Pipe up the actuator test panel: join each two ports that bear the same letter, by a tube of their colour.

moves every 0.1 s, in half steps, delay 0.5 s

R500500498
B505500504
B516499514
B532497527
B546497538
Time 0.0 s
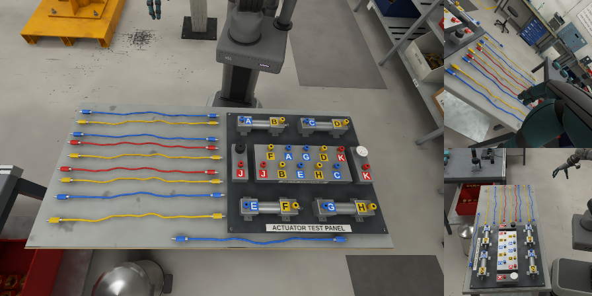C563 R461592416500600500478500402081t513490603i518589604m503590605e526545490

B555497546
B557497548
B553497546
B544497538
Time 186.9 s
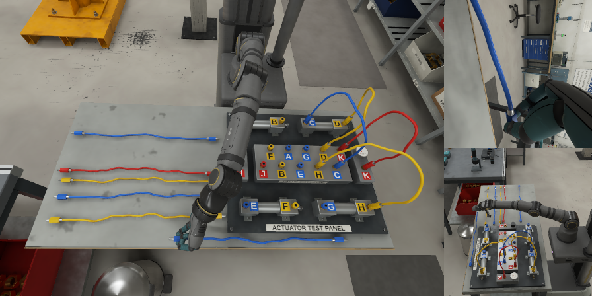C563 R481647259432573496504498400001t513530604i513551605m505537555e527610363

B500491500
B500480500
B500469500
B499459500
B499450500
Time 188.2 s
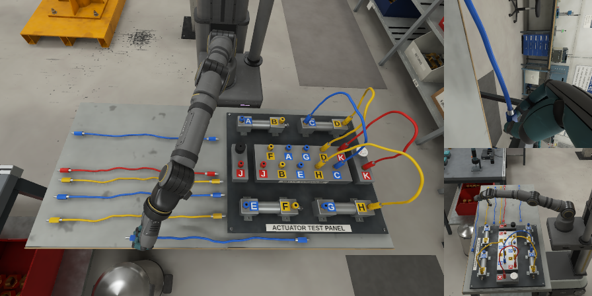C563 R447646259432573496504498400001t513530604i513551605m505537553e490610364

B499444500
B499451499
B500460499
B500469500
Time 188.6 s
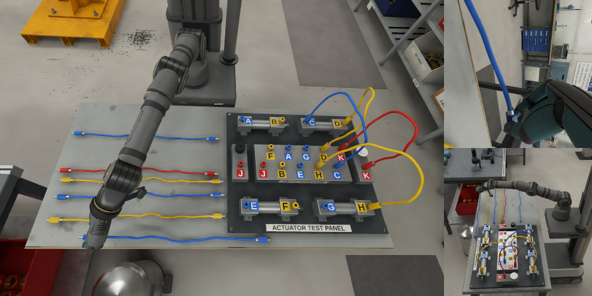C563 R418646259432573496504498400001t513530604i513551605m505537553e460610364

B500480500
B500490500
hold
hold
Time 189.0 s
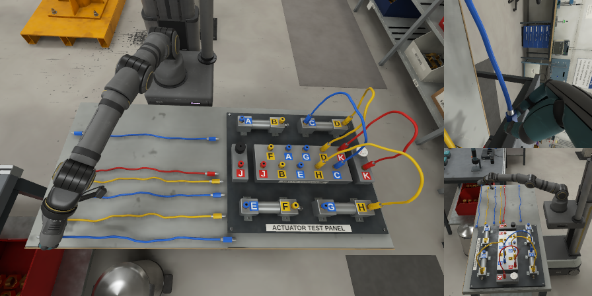C563 R394646260432573496504498400001t513530604i513551605m505537553e439610364

hold
hold
R500516512496496502500
R501534520494494502500
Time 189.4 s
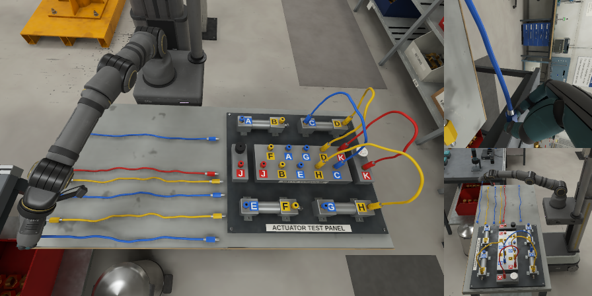C563 R387646259432573496504498400001t513530604i513551605m505537553e433610364

R504556512498498500500
R504566492502504498500
R493564482504504498500
R480552489
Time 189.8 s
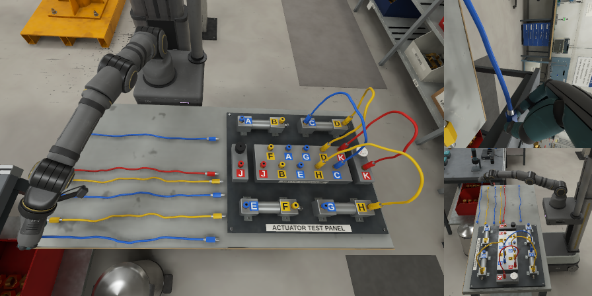C563 R387646259432573496504498400001t513530604i513551605m505537553e434609364

R478530497
hold
hold
hold
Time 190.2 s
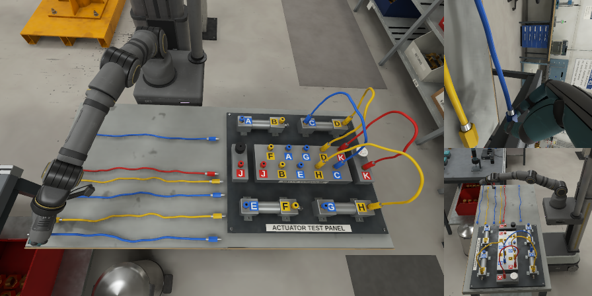C563 R388655260432573495505497400001t513530604i513551605m505537553e436611363

Rt503519492i504480492m500501500
Rt501507498i501493498m500501500
Rt500499500i500501500m500499500
Rt500499500i500501500m500499500
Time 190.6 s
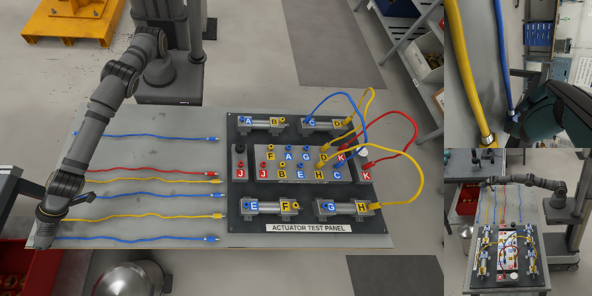C563 R385661259432573495505498400001t513530604i513551605m505537553e434614363

Rt500499500i500501500
Rt500498500i500502500
Rt500494500i500504500m500500501
Rt500493500i500505500m500500502
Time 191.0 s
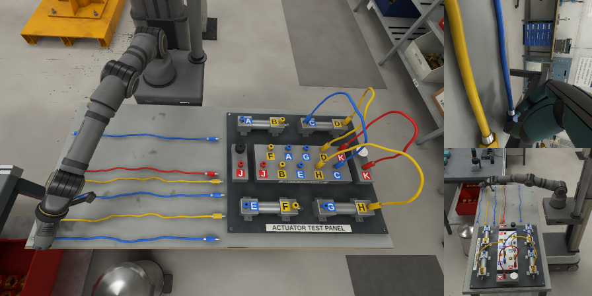C563 R385661259432573495505498400002t513530604i513551605m505538553e434614363

Rt500496500i500502500m500500505
Rm500500505
R502496500i500499500m500501504
R518480501500500498500m500501503
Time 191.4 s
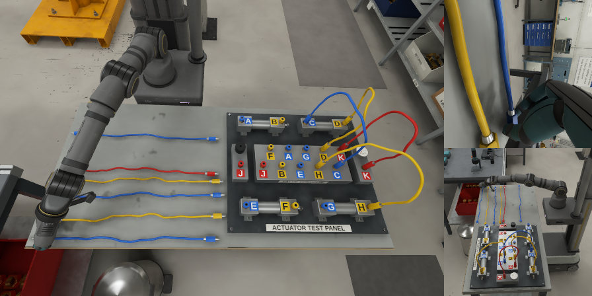C563 R385661259432573495505498400007t513526604i513555605m505537553e434614363

R540460503500500496500m500500502
R566438508500500490500m500500502
R588424511499500482500
R605426518499498470500m500500502
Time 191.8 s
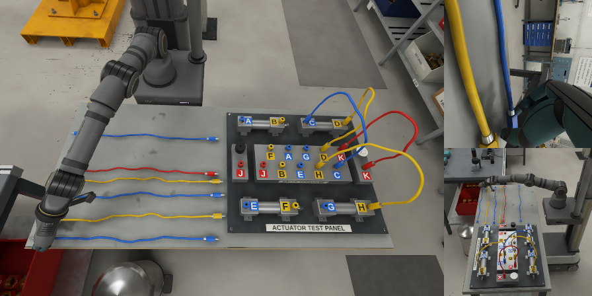C563 R385661259432573495504498400012t512522604i513557605m505537559e434614363

R615438522499498460500
R619456524498496452500
R617470524498496446500
R613484522500496442500
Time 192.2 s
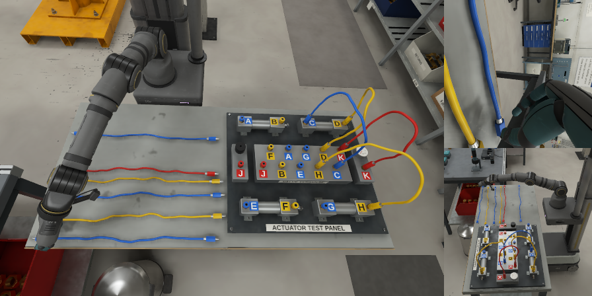C563 R395652260436577495504497400012t512522604i513557605m505537561e438606365

R609492518500498438500
R607498512502500438500
R606500504502500438500
R606502498504502438500
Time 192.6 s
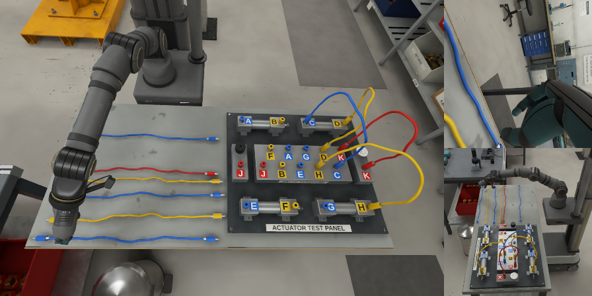C563 R417643264458591493505495400012t512522604i513557605m505537562e441594371

R606504492506504438500
R606508488506506438500
R605512484506506440500
R607516482504504440500
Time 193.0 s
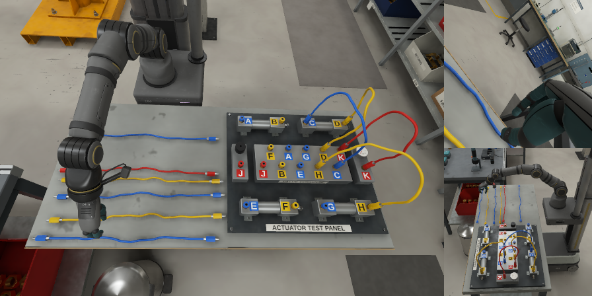C563 R437643266494600493504493400012t512522604i513557605m505537562e440591374

R607520480502504440500
R607524480502504442500
R605526480502504444500
R595528483500502450500
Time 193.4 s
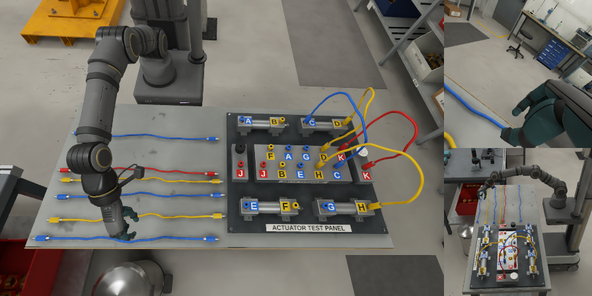C563 R458644265531595496499496400012t512522604i513557605m505537562e438594371

R584530485498502456500
R568530490499502466500
R552528494499500478500
R532520497500500488500
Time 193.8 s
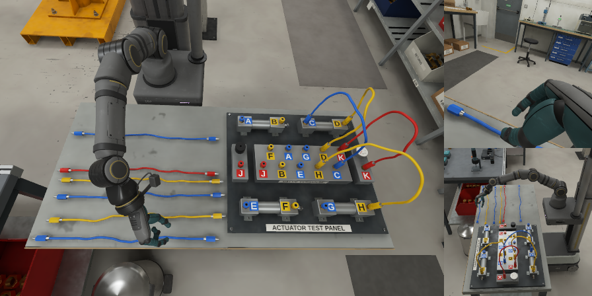C563 R478647261562579497496499400012t512522604i513557605m505537562e439602366

hold
hold
hold
hold
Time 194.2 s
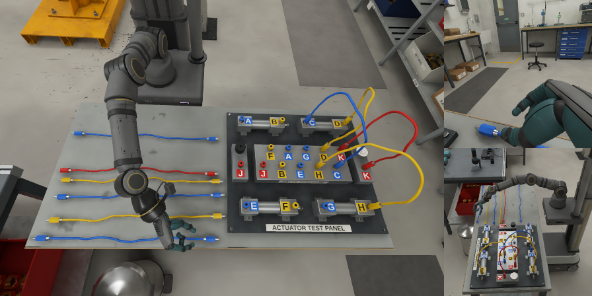C563 R492652259577563496495500400012t512522604i513557605m505537562e439611363

R508508502
R520518501
R532530501
R538534501
R532528501
